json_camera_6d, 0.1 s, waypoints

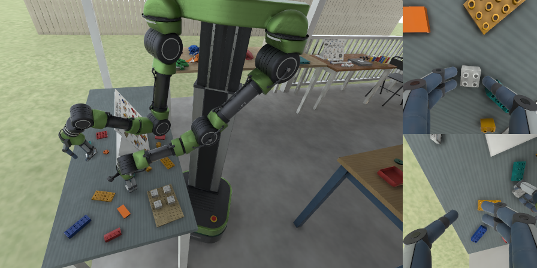R -538 101 867, -8 76 65, 100 4 8, 37, tips 0 -28 145, 12 27 146, -12 27 146. L -362 256 971, -8 76 64, -65 -53 55, 41, tips 0 29 145, 12 -29 147, -12 -29 147. Base. Camera 879, 8 -76 -65
{"right": {"position": [-0.538, 0.101, 0.867], "rotation": [-0.032, -0.651, 0.759, 0.996, 0.039, 0.076], "gripper": 0.037, "thumb": [0.000, -0.028, 0.145], "index": [0.012, 0.027, 0.146], "middle": [-0.012, 0.027, 0.146]}, "left": {"position": [-0.362, 0.256, 0.971], "rotation": [-0.756, 0.375, -0.537, -0.650, -0.528, 0.546], "gripper": 0.041, "thumb": [0.000, 0.029, 0.145], "index": [0.012, -0.029, 0.147], "middle": [-0.012, -0.029, 0.147]}, "base": [0.000, 0.000, 0.000]}

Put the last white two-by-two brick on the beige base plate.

{"right": {"position": [-0.538, 0.101, 0.867], "rotation": [-0.032, -0.651, 0.759, 0.996, 0.039, 0.076], "gripper": 0.037, "thumb": [0.000, -0.027, 0.145], "index": [0.012, 0.026, 0.146], "middle": [-0.012, 0.026, 0.146]}, "left": {"position": [-0.363, 0.259, 0.974], "rotation": [-0.752, 0.380, -0.538, -0.654, -0.531, 0.538], "gripper": 0.032, "thumb": [0.000, 0.024, 0.145], "index": [0.012, -0.024, 0.147], "middle": [-0.012, -0.024, 0.147]}, "base": [0.000, 0.000, 0.000]}
